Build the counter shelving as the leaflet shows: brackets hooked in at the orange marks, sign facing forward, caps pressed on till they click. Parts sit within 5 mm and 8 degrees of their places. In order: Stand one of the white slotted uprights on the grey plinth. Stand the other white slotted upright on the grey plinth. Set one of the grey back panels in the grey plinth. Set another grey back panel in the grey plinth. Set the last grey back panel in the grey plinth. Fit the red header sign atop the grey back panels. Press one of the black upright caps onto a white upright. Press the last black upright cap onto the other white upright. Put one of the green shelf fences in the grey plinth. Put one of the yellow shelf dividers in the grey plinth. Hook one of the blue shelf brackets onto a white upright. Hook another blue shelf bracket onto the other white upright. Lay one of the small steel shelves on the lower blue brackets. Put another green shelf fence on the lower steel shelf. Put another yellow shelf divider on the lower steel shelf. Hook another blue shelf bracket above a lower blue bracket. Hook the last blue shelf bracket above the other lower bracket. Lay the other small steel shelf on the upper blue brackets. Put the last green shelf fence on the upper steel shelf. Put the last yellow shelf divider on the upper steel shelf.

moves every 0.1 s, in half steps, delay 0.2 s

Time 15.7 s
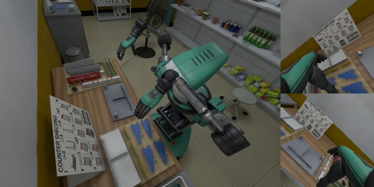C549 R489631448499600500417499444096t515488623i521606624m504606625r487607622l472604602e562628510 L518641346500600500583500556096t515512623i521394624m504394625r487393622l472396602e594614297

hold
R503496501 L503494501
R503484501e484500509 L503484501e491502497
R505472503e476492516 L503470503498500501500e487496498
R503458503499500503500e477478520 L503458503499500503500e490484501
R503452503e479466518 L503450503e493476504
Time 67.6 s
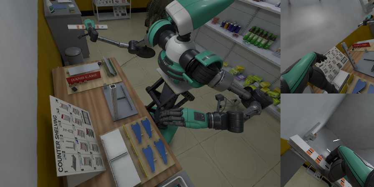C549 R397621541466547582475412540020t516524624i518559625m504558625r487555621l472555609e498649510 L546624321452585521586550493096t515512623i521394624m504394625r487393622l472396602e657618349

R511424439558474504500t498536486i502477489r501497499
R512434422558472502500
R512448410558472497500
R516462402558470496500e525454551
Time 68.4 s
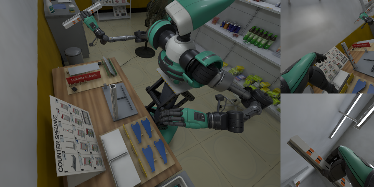C549 R402595509433479571478414454020t515524624i517559625m504558625r488556621l472555609e510635534 L546624321452585521586550493096t515512623i521394624m504394625r487393622l472396602e657618349

R535540391544466487500
R539546396544466485500t498536486i503476489r500497499e516462522
R545552401543466484500
R551558407541466484500
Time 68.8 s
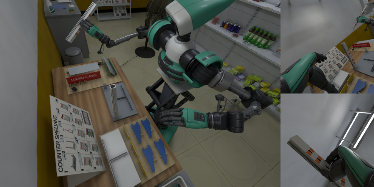C549 R408601485416467544486436424020t515524624i517559625m504558625r488556621l472555609e515628540 L546624321452585521586550493096t515512623i521394624m504394625r487393622l472396602e657618349

R558564415539468483500t498536486i500478490r500495498
R563568424536468482500
R567570435532470481500i499480491
R566568446530472482500t500536486i497483492r501493497
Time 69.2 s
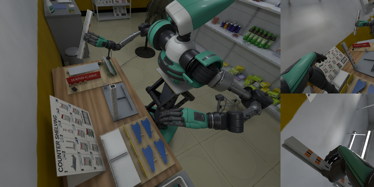C549 R418614464406469513499462407020t514523624i523558625m504558625r487558622l472555609e519623543 L546624321452585521586550493096t515512623i521394624m504394625r487393622l472396602e657618349

R564566453528476482500i495485493r501492497e525488511
R561564456527476485500t502537486i494486494m501493497
R559564457525476485500t503536486i496484493
R559564457524476484500t503536487i497481492e509496503
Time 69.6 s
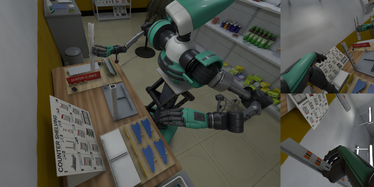C549 R432629451402482489514482403020t512523624i523558625m504559625r487559622l472555609e526622545 L546624321452585521586550493096t515512623i521394624m504394625r487393622l472396602e657618349

R556566460524478484500e506502500
R549570465521482487500
R534566476514486491500
R517558488t504536487
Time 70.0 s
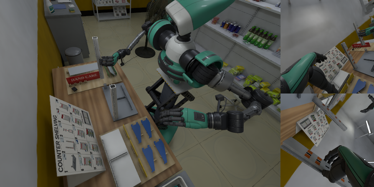C549 R444644442404495472528496404020t512524624i523558625m505559625r487559622l472555609e528621546 L546624321452585521586550493096t515512623i521394624m504394625r487393622l472396602e657618349

R503540497
R498518501502500499500
R500502500
Ri496479491r501492497
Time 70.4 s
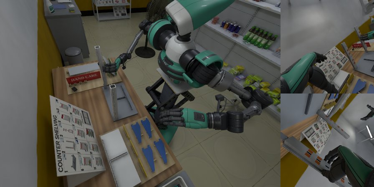C549 R447655439405499467533499405020t514524624i523559626m505559625r487558622l472555609e522618545 L546624321452585521586550493096t515512623i521394624m504394625r487393622l472396602e657617349

hold
Ri499477490
Ri504475488
R500496500
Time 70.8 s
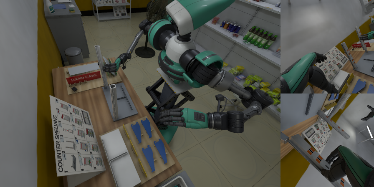C549 R447655439405500467533500405019t517525624i516560626m504559625r487555621l472555609e522618545 L546624321452585521586550493096t515512623i521394624m504394625r487393622l472396602e657617349

Rt498535486i499477489r501495498
hold
hold
R500498500502498506500
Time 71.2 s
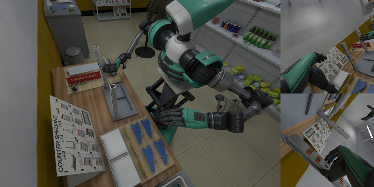C549 R447655439405500467533500405020t518524624i521559625m505558625r487556622l472555609e522618545 L546624321452585521586550493096t515512623i521394624m504394625r487393622l472396602e657617349

R502496499506494511500t496535486m500494498
R502496499506492513500
R501494497506492513500
R501496497506492513500
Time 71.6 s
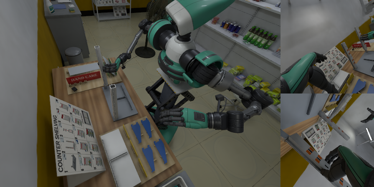C549 R447654439406497465535504406020t517524624i520559625m505558625r487556622l472555609e521617545 L546624321452585521586550493096t515512623i521394624m504394625r487393622l472396602e657617349

R502496499506492511500
R502496499504496507500
hold
hold
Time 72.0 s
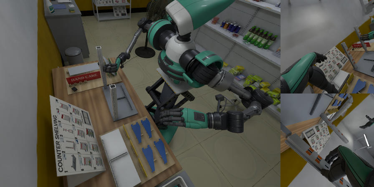C549 R447654438409491460539510409020t517524624i520559625m505559626r487557622l472555609e519614545 L546624321452585521586550493096t515512623i521394624m504394625r487393622l472396602e657617349

R500498500
R500500500t496535486i500477490m500493497r501493497
R499508498
R499514496
R499518498i504474488r501494498
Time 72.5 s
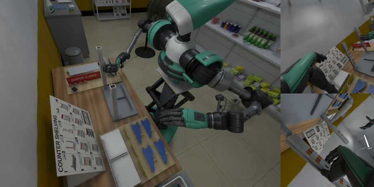C549 R447654438409491460539511409020t516524624i519559625m505559626r487557622l472555609e518614545 L546624321452585521586550493096t515512623i521394624m504394625r487393622l472396602e657617349

R500516500
R501510502
R501510502t497535486i501476489
hold
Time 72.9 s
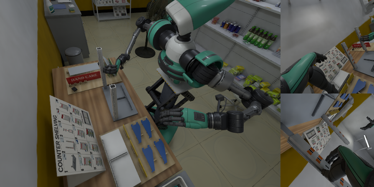C549 R447656438409490460539511409020t515524624i519560626m504559626r487556622l472555609e514612544 L546624321452585521586550493096t515512623i521394624m504394625r487393622l472396602e657617349

hold
R499498503
R501488502
R501480502
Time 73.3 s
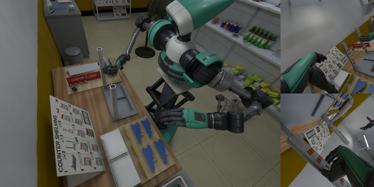C549 R447656437409490460539510409020t514525624i519560626m504559626r487557622l472555609e513612543 L546624321452585521586550493096t515512623i521394624m504394625r487393622l472396602e657617350

R500476500i500477490r501492496
R500484500
R500492500
hold
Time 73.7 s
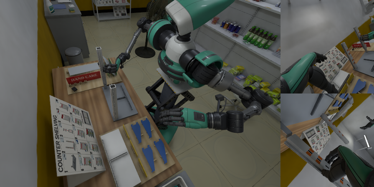C549 R447654438409491460539511409020t514524624i520559625m504559626r487557622l472555609e518614545 L546624321452585521586550493096t515512623i521394624m504394625r487393622l472396602e657618349

hold
R501502504497496499500
R502506506495494497500e493494498
hold
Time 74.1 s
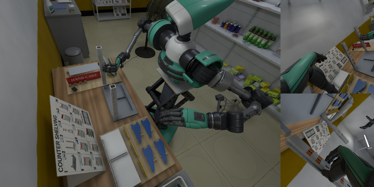C549 R447653438409491460539511409020t514524624i519559626m504559626r487557622l472555609e518614545 L546624321452585521586550493096t515512623i521394624m504394625r487393622l472396602e657617349

hold
R500498500498500501500
hold
Rr501493497
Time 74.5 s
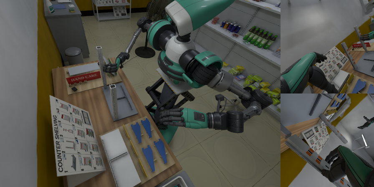C549 R447654438410491458542508410020t514524624i519559626m504559626r487557622l472555609e517613545 L546624321452585521586550493096t515512623i521394624m504394625r487393622l472396602e657618349

hold
R500506500
R500514500e492502496
R500518500e489506493
R500516500e495506497
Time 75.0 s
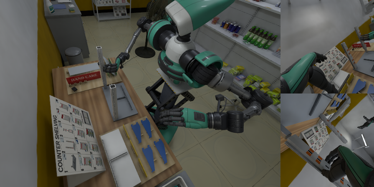C549 R447655439410491458542508410020t514524624i519559626m504559626r487557622l472555609e517613545 L546624321452585521586550493096t515512623i521394624m504394625r487393622l472396602e657618349

R502512499
R500502500
hold
hold
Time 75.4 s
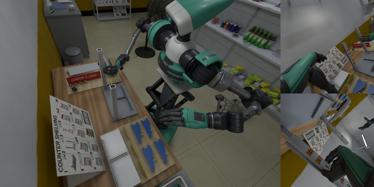C549 R447658438410491458542508409020t514524624i519559626m504559626r487557622l472555609e515614544 L546624321452585521586550493096t515512623i521394624m504394625r487393622l472396602e657618349

R500518500
R500536500
R500544500
R502542499
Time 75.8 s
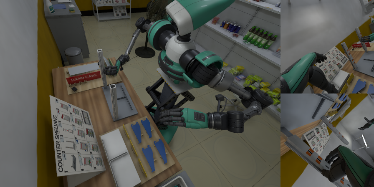C549 R447661439410491458542508409020t514524624i519559626m504559626r487557622l472555609e514614543 L546624321452585521586550493096t515512623i521394624m504394625r487393622l472396602e657618349

R504534499
R502522499
R502512499502498499500
hold
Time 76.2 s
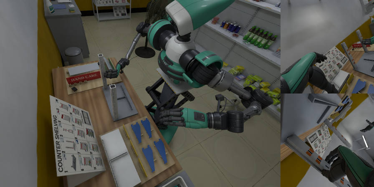C549 R447669438410491458542508409020t514524624i519559626m504559626r487557622l472555609e516622542 L546624321452585521586550493096t515512623i521394624m504394625r487393622l472396602e657618349

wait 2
Rt499519495i501488496m500496499r501497499
R500502500t501500500i500499500m500499500r500499500
Rt500499500i500501500m500501500r500501500l500501500
Rt500499500i499502500m500502500r500502500l500502500
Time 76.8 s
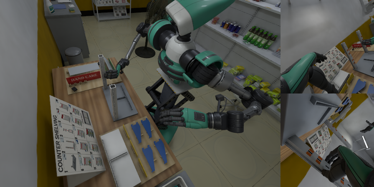C549 R447669438410491457542508410020t513524624i519559626m504559626r487558622l472555609e516623542 L546624321452585521586550493096t515512623i521394624m504394625r487393622l472396602e657618349

Rt500500499i500502500m500503500r500503500l500503500
Rt500499500i500503500m500503500r500503500l500504500
Rt501495500i500509500m500510500r500512500l500512500
Rt501490500i501514499m500513499r500517499l500519500
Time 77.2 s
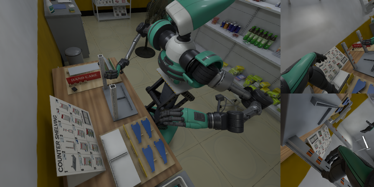C549 R447670438410491457542508410025t513521624i519562626m504561626r487560622l472557609e516623542 L546624321452585521586550493096t515512623i521394624m504394625r487393622l472396602e657618349

Rt501487500i501517500m500514500r501514500l500523500
Rt501493500m500513500r501512500
Rt501499500i501507500m500508500r500508500
hold
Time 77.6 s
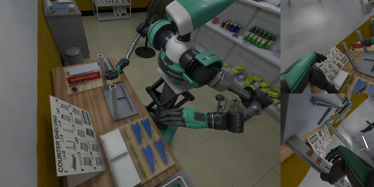C549 R447670438410491457542508410048t514512624i520576625m504574626r487575622l472577610e516623542 L546624321452585521586550493096t515512623i521394624m504394625r487393622l472396602e657618349

hold
Rt500501500
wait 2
R518502509
R538504519
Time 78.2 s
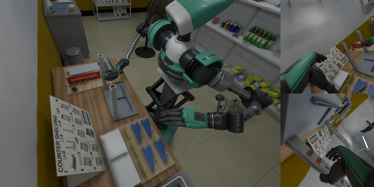C549 R447670438410491457542508410056t515511624i521583625m504582626r487583622l472584610e516623542 L546624321452585521586550493096t515512623i521394624m504394625r487393622l472396602e657618349

R558504529
R566502533
R558504527
R540502520501502502500
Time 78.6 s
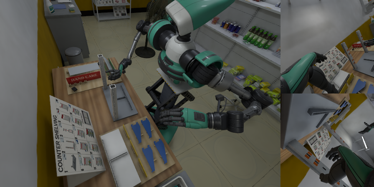C549 R454671442410492457543508410056t515511624i521583625m504582626r487583622l472584610e515617543 L546624321452585521586550493096t515512623i521394624m504394625r487393622l472396602e657618349

R519500513e475480489
hold
hold
hold
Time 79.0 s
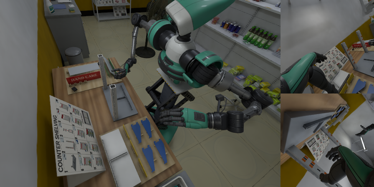C549 R463672446410492457542508410056t515511624i521583625m504582626r487583622l472584610e505605540 L546624321452585521586550493096t515512623i521394624m504394625r487393622l472396602e657618350

hold
Rt500498501i501503501m500501500r500498500
Rt500491501i501510501m500507500r501484495l501493500
Rt500483500i502518500m501516501r502463476l504473493
Rt500480498i502518498m502520500r502461458l507455471
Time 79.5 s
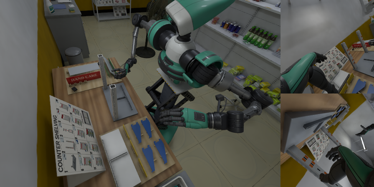C549 R463671446410491457542508410057t515511624i521584626m504582626r487583622l472584610e506605540 L546624321452585521586550493096t515512623i521394624m504394625r487393622l472396602e657618349

Rm502516499r500476456l505465455
Ri501504499r501493470l502484462
Ri501503499r501499490l500500479
Rr501500498l500501493
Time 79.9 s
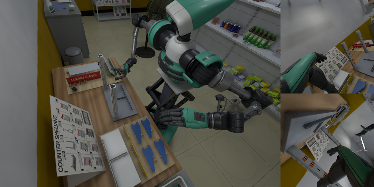C549 R463671446410491457542508410096t515490624i523603625m506603626r489540580l479539581e506605540 L546624321452585521586550493096t515512623i521394624m504394625r487393622l472396602e657618349

Rr500500498l500501497
Rr500500498l501500499
Rr500500498
hold
R500500506497502497500t500509501i500493501m500495500r500501498
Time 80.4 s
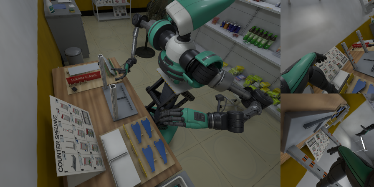C549 R463671446410491457542508410096t515488623i524606624m506606625r490539568l479539560e506605540 L546624321452585521586550493096t515512623i521394624m504394625r487393622l472396602e657618349

R501500521491508491500t500515501i500488501m500490500
R498502539484516482500t500515501i500487500m500488500
R498504558477522474500t500513500i500489500m500488500
R496504575470528468500t500513500i500488500m500488500
R496504583465534465500t500514500i500487500m500488500
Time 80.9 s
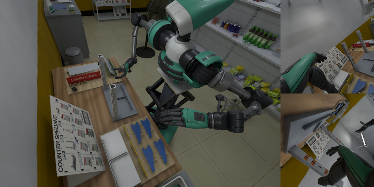C549 R463672450407495462538500407078t515502624i524593625m506596625r490540566l479539560e504603539 L546624321452585521586550493096t515512623i521394624m504394625r487393622l472396602e657618349

R495504586465536463500t500513500i500488500m500488500
R496506588465536463500t500510500i500488500m500488500
R494504589465536463500t500509500i500488500m500488500
R494504589464536461500t500503500i500495500m500489500
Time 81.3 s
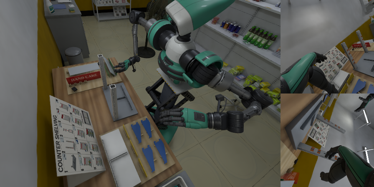C549 R462674466403512481515472405047t515518624i524578625m506581625r490540566l479539560e500597536 L546624321452585521586550493096t515512623i521394624m504394625r487393622l472396602e657618349

R493502587462536462500t500502500i500496500m500495500
R492502589463536464500m500499500
R492504589465536463500t501509498i499494499m500497499r500500499l500501499e487464479
R492504591464536461500t500503500i500499500m500498500r500500501l500501500e485456475
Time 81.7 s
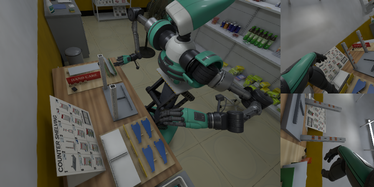C549 R461676485407536497483449416029t515524624i524568625m506568625r490540566l479539560e497590533 L546624321452585521586550493096t515512623i521394624m504394625r487393622l472396602e657618349

R490504590464536461500t500506499i499497499m500496499r500500499l500500499e490456476
R490504590465536463500t499498501i500502501m500500501r500500501l500499500e495456478
R490510583467534465500i500502500
R484522571471528470500l500500501
